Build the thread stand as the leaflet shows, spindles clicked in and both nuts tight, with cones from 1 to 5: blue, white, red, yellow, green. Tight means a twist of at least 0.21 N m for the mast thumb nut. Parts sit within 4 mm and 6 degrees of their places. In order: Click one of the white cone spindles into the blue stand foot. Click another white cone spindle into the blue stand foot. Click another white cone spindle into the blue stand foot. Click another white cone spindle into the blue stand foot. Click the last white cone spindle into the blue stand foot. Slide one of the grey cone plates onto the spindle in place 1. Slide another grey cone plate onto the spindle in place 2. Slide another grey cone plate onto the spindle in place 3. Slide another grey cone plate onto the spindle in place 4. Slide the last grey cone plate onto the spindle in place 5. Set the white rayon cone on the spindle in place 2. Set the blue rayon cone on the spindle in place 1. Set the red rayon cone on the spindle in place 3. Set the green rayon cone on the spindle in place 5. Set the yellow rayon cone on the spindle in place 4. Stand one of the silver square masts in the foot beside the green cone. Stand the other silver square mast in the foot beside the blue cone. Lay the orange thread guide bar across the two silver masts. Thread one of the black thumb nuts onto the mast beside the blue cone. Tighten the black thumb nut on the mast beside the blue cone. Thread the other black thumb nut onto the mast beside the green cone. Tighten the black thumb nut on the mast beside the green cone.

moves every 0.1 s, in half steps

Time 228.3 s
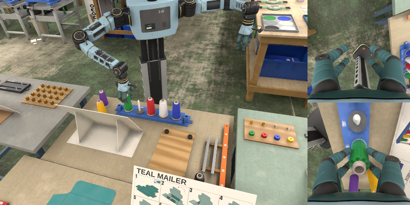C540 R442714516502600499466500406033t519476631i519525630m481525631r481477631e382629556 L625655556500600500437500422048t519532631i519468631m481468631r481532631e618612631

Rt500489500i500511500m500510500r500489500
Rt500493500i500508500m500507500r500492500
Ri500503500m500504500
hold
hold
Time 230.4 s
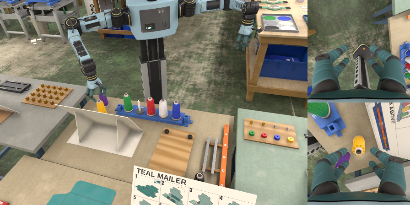C540 R398704514501600500432501426052t519466631i519534631m481534631r481467630e369616577 L625655556500600500437500422048t519532631i519468631m481468631r481532631e618612631

hold
R499506502
hold
hold
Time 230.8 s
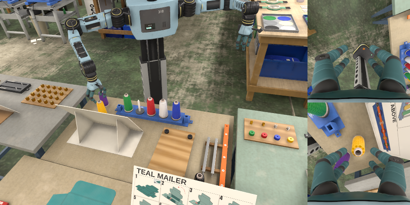C540 R398706514500600500432500426052t519466631i519534630m481534631r481467630e369617576 L625655556500600500437500422048t519532631i519468631m481468631r481532631e618612631

R499500502
R499502502
R501512502
R501524502
R501542502
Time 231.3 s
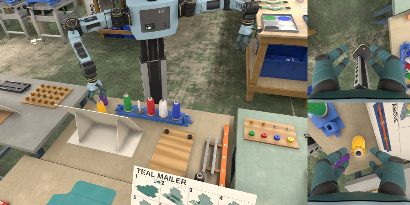C540 R398707514500600500432500426052t519466631i519534630m481534631r481467630e369617575 L625655556500600500437500422048t519532631i519468631m481468631r481532631e618612631

R502554501
R501560502
R499558502
R499546502
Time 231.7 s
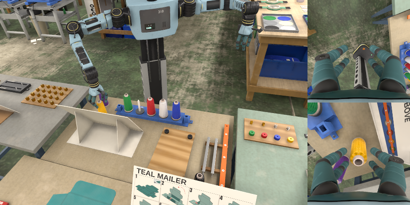C540 R398717514500600501432501426052t519466631i519534631m481534631r481467630e371621572 L625655556500600500437500422048t519532631i519468631m481468631r481532631e618612631

R499532502t500505500i500495500m500495500r500504500
R499518504
Rt500505500r500504500
Rt500505500i500496500m500496500r500504500
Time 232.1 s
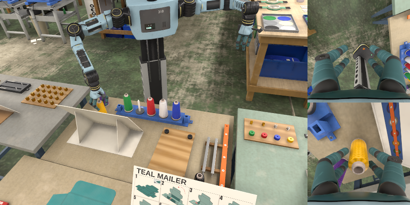C540 R398722514500600500432500426043t519470631i519530631m481530631r481470631e372622570 L625655556500600500437500422048t519532631i519468631m481468631r481532631e618612631

Rt500505500i500496500m500496500r500504500
Rt500505500i500496500m500496500r500504500
Rt500505500i500496500m500496500r500504500
Rt500505500i500496500m500496500r500504500
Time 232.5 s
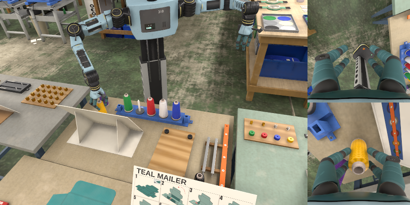C540 R398722514500600500432500426034t519476631i519526631m481526631r481474631e372622570 L625655556500600500437500422048t519532631i519468631m481468631r481532631e618612631

Rt500505500i500496500m500496500r500504500
Rt500501500i500496501m500496501r500504501
Rt500499500i500496501m500496501r500504501
Ri500501500m500501500r500504500
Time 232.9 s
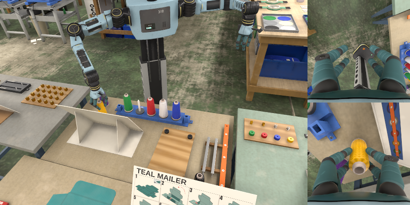C540 R398722514500600500432500426029t519478631i519523631m481522631r481478631e372622570 L625655556500600500437500422048t519532631i519468631m481468631r481532631e618612631

Rr500505500
Rt500506499i500493498m500493498r500506498
Rt500512496i500481494m500481494r500516494
Rt500515495i500476492m500476492r500520492
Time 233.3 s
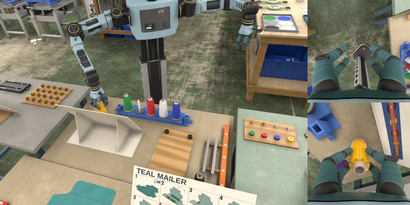C540 R398722514500600500432500426026t519480631i519521631m481521631r481481631e372622570 L625655556500600500437500422048t519532631i519468631m481468631r481532631e618612631

Rt500513495m500479492r500520492
Ri500480492
R501496502
R499486502
R502470501
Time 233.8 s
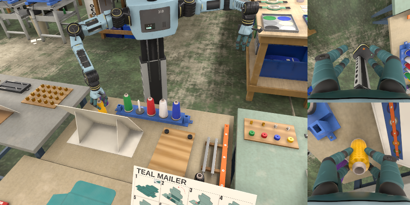C540 R398721514500600500432500426023t519481630i519520631m481519631r481481631e372622570 L625655556500600500437500422048t519532631i519468631m481468631r481532631e618612631

R507454496500496500500
R520442489500492500500
R544440475500482500500t499514495i500477491m500478491r500523490
R571444461500474500500t499516494i500475489m500475489r500525488
